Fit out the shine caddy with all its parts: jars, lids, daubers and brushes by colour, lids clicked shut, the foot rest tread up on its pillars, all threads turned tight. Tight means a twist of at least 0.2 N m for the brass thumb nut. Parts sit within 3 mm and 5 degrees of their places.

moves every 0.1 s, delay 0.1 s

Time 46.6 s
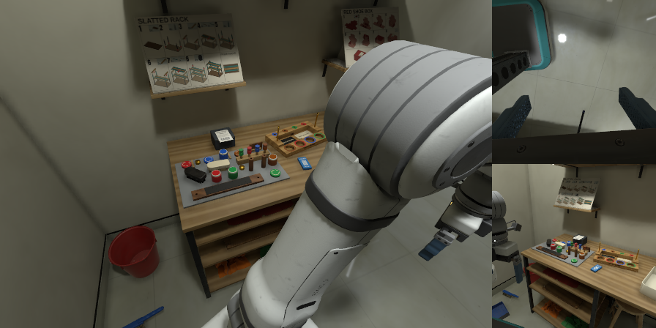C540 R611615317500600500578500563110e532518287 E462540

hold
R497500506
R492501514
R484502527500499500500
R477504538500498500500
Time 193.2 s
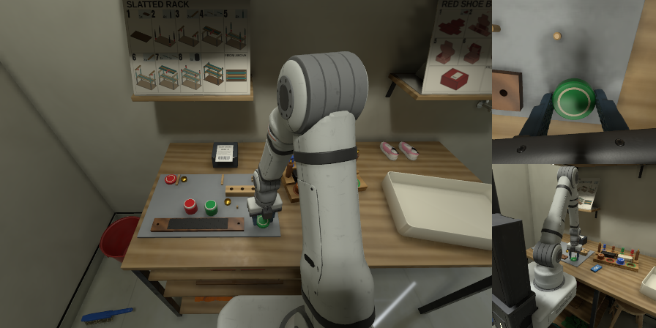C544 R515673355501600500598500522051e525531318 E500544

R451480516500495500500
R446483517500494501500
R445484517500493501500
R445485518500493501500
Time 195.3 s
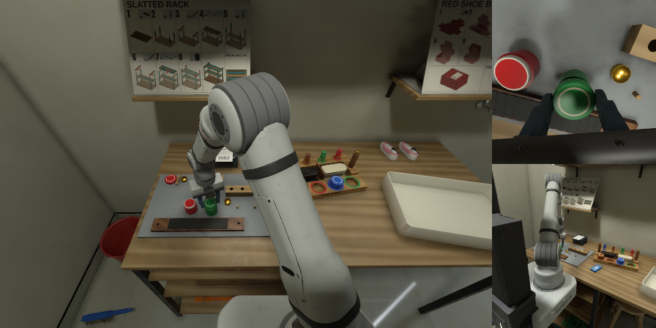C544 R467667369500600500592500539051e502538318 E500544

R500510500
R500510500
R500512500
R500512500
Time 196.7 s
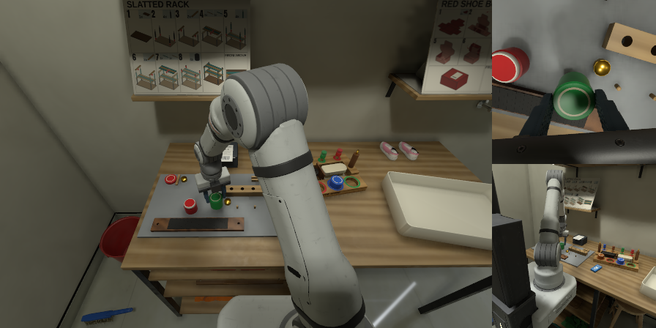C544 R475659370500600500593500536051e508534315 E500544

R558490513500507499500
R558494513500508499500
R558496513500508499500
R559496513500508500500
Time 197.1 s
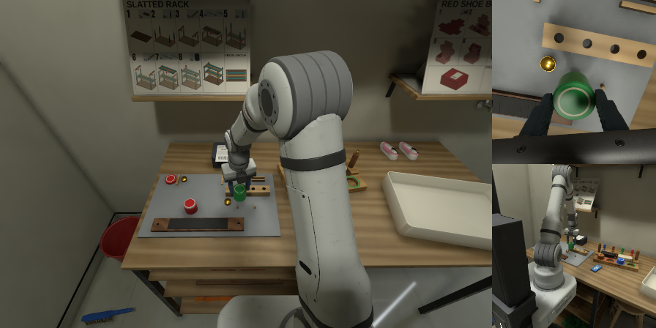C544 R497654376500600499596500527051e520530314 E500544

R559496513500509500500
R558496513500509499500
R558496513500509499500
R558496513500510499500
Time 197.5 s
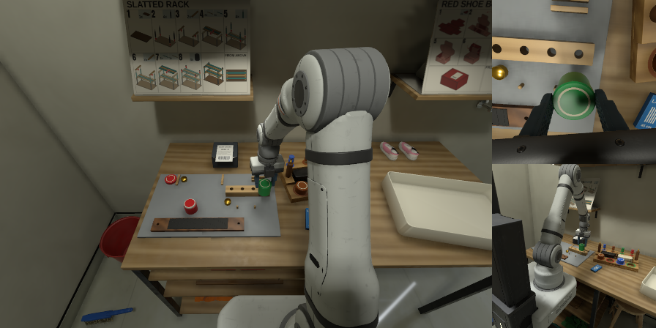C544 R521653381500600499599501516051e531529316 E500544

R558496513500510500500
R558497513500510499500
R558497514501509499500
R558496513500509499500
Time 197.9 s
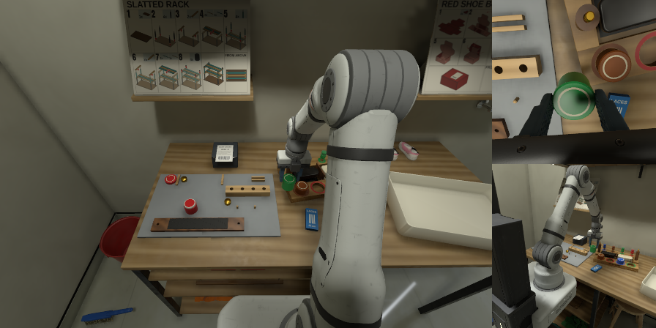C544 R544651386500600499600500502051e541530318 E500544

R558495513500510500500
R558496513500510500500
R558497513500509500500
R558496513500508499500
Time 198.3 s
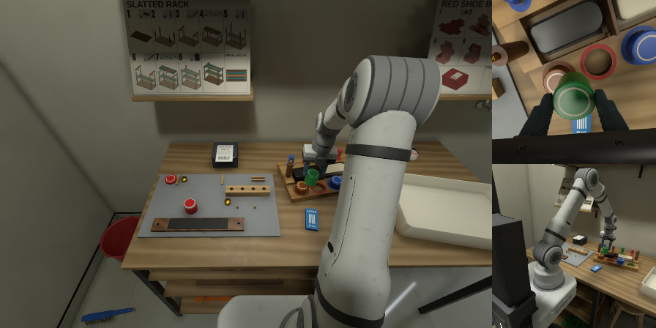C544 R568650392499600499599500488051e552534321 E500544

R558496513501508499500
R558498513501508499500
R557500512500507500500
R555505512500506500500
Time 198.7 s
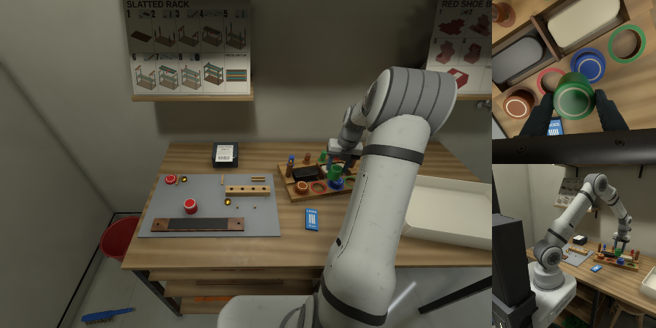C544 R591649397500600499597500477051e563539325 E500544

R551511512500506499500
R540519509500505499500
R527523506
R513521503
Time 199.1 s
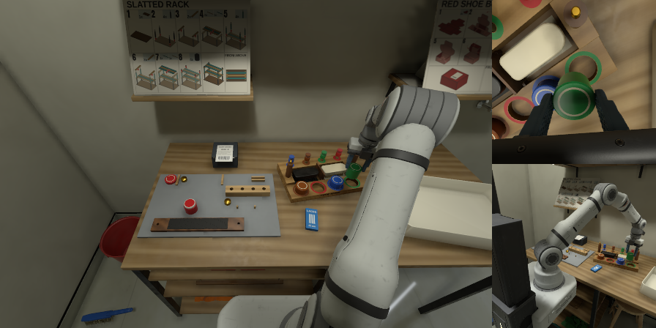C544 R611653402500600499595500469051e574549331 E500544

R505515501
R501508500
hold
hold
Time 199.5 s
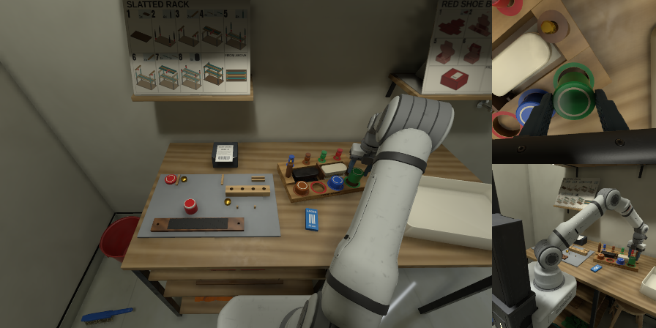C544 R615660403500600499595500469051e577554333 E500544

R499499500
hold
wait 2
R500506500501501500500
R500512500
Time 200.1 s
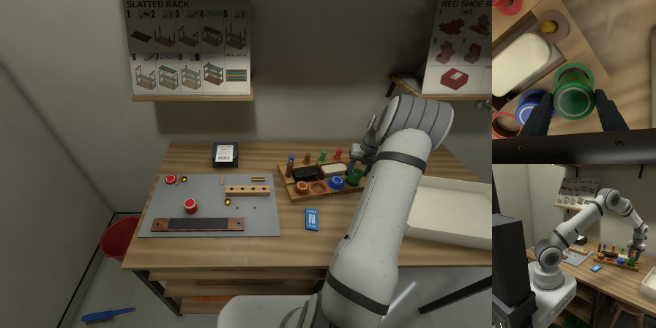C544 R615660403500600499595500469051e577554333 E500544

R500516499
R500515500
R500512499
R500509500
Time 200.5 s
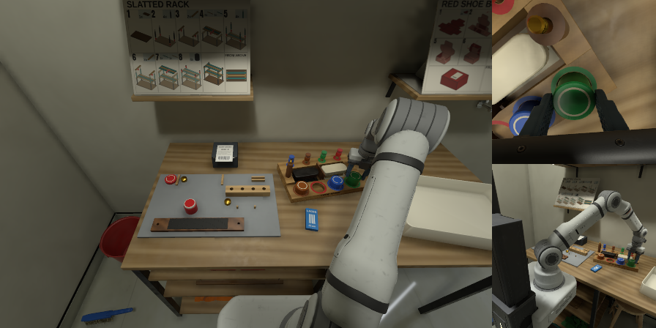C544 R615666403500600500595500468051e578556335 E500544

hold
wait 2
R500500499500500500510
hold
hold
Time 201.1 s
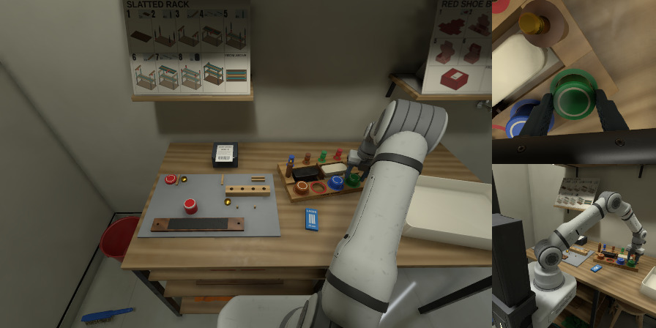C544 R615668403500600500595500468051e578557335 E500544

hold
hold
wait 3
R500493500
R498486498500499500500
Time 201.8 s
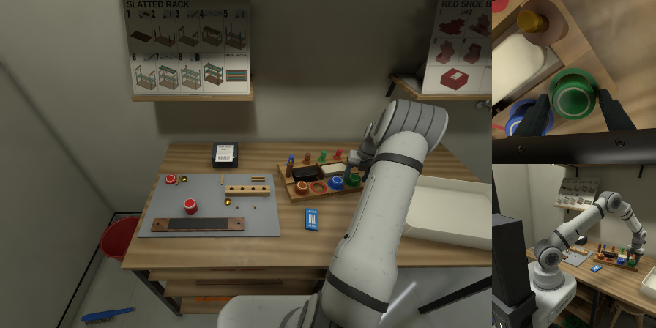C544 R615668403500600500595500468061e578557335 E500544

R490479489500497500500
R480478479500495500500
R466484474500492500500
R454493474500490500500
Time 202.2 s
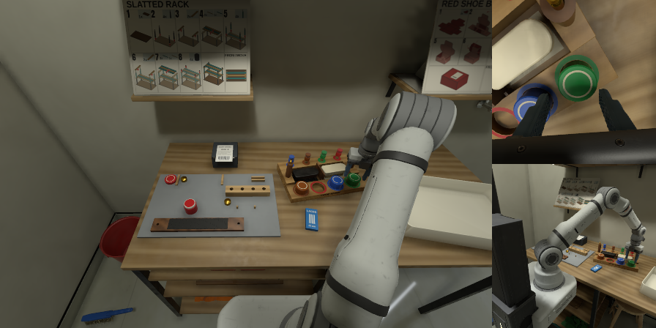C544 R611661399500600500596500472061e575550331 E500544

R446499479500488500500
R443500486500487500505
R442501492500487500500
R441501496499486500500
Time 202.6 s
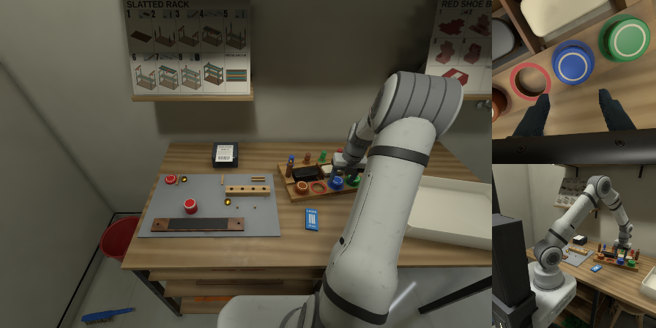C544 R591659390500600500599500487061e565540325 E500544

R441501499499485501500
R441500501500485501500
R441501503500484501500
R441500504500484500500
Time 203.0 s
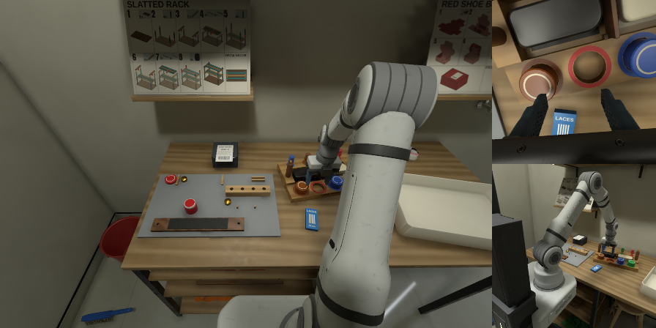C544 R567660389500600500600500507066e553536325 E500544

R441501505500483500500
R441501507500483501500
R441501508500482501500
R442501508500482501500
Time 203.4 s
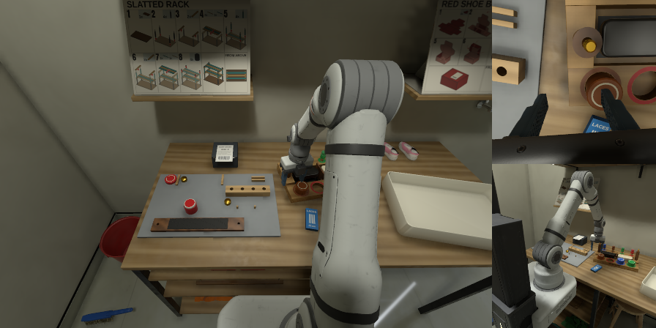C544 R544660391501600500595500530066e541536326 E500544

R442500508500482500500
R442500508500482500500
R442500510500482500500
R442501510500482501500
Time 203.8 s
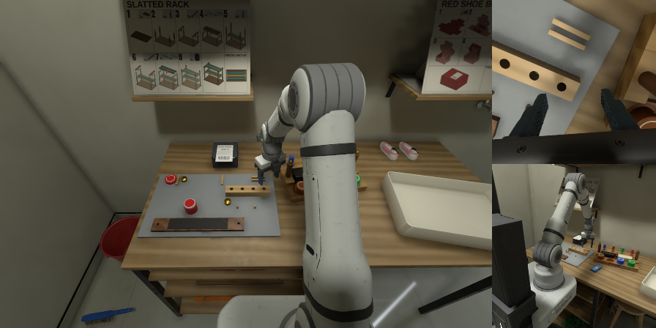C544 R520661394501600500585499553066e529538328 E500544

R442501510500483501500
R442501509500483501500
R442501509500483500500
R442501509500482500500
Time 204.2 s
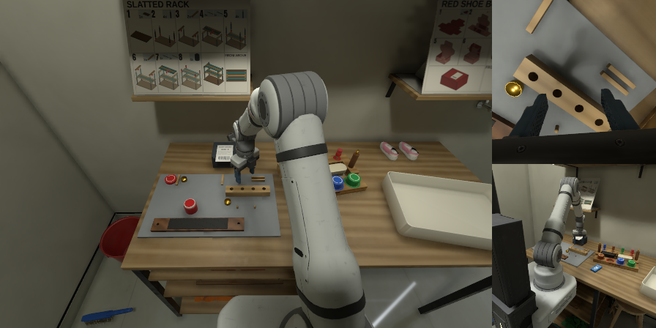C544 R496661398500600500569500572066e518542330 E500544

R442500510500483501500
R442500510500484501500
R442501509500484501500
R442501509500484500500
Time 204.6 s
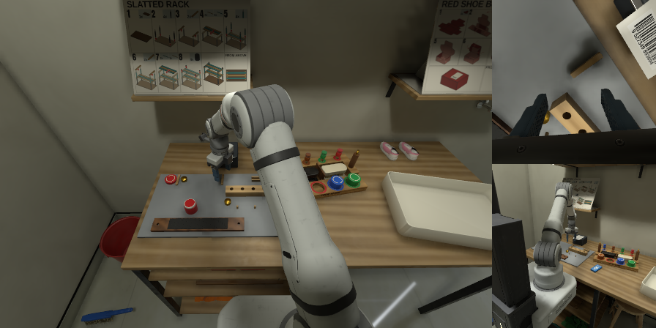C544 R473661402500600499550500587066e506550333 E500544

R442501509500485500500
R442500508501486500500
R442501507501486501500
R442501507500487501500
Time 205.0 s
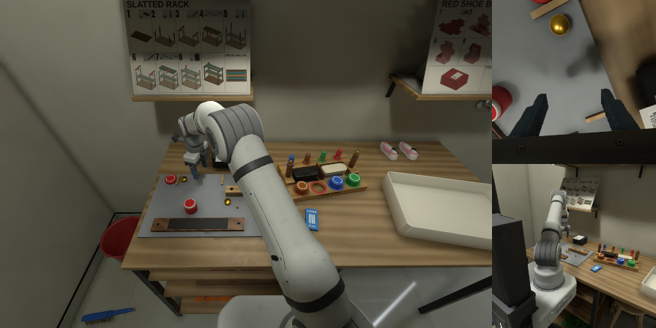C544 R449662405501600499530500595066e493561335 E500544

R443502506500488501500
R446503505500489500500
R454506503500492500500
R465510503500494501500
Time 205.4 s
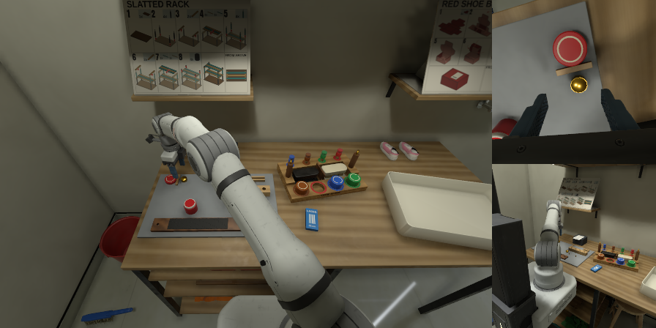C544 R426662407501600499513500599066e481578337 E500544

R478512502
R489511501501498501500
R496507500
hold
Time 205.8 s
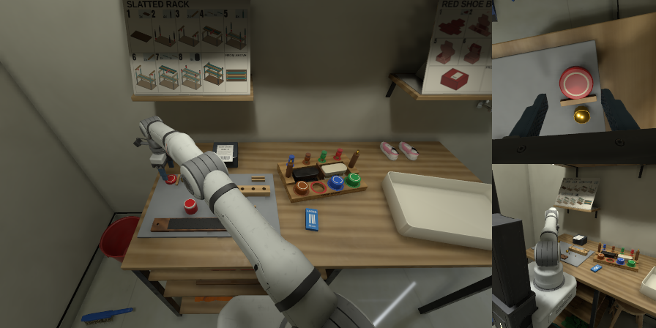C544 R416667408500600499507501600066e476594338 E500544

hold
hold
hold
R500508502
R500517503
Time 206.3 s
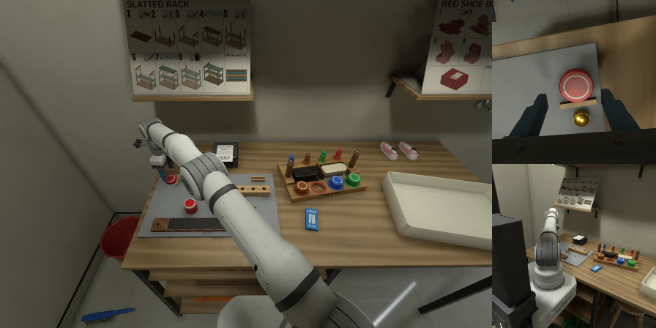C544 R416668408500600500507500600066e475594338 E500544

R500523502
R500520501
R500515500
R500511500
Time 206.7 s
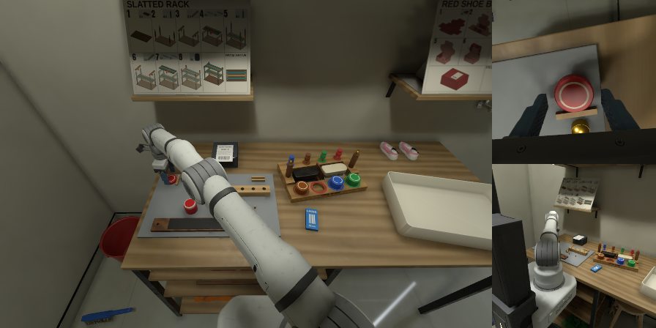C544 R416675409500600500507500600066e475600339 E500544

R500506500
hold
hold
R500500500500500500474
